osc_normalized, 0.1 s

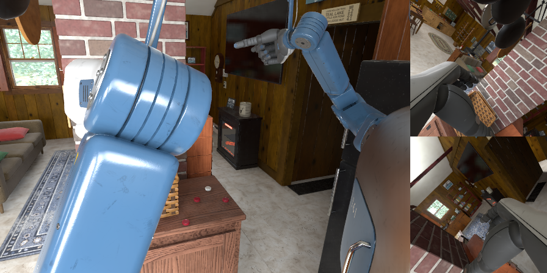R 515 -615 632, 96 -17 -22, -19 -98 -8, 97, tips 21 -16 175, 22 143 178, 9 62 108, -14 57 95, -31 55 87. L 574 19 548, 20 -96 -21, -98 -20 -1, 136, tips 21 15 175, 30 -148 177, 6 -149 178, -18 -150 173, -40 -147 146. Camera 282 407 617, 35 -88 -32, -93 -37 2

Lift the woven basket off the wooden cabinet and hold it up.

[0.020, -0.005, -0.048, -0.002, 0.014, 0.014, -0.35, 0.001, 0.021, 0.003, 0.000, -0.022, 0.000, 0.000, 0.000, 0.000, 0.000, 0.000, 0.000, -0.001, 0.002, -0.006, 0.033, -0.020, -0.022, 0.008, 0.011, 0.007, -0.98, 0.000, -0.022, 0.003, 0.000, 0.022, 0.003, 0.000, 0.022, 0.000, 0.000, 0.022, 0.000, 0.000, 0.016, 0.009]
